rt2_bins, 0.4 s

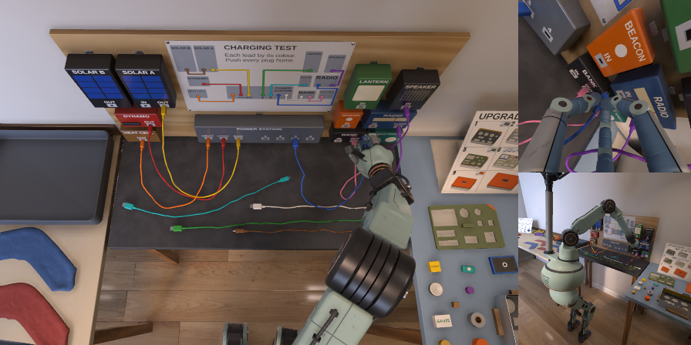R 655 -239 937, 82 7 -56, 35 -84 41, 4, tips 0 -14 146, 2 1 141, -11 8 146. Base. Camera 178 31 1877, 35 2 -94, 9 -100 1

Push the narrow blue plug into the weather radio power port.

0 141 111 133 128 128 130 255 128 126 129 130 129 129 128 134 130 128 128 128
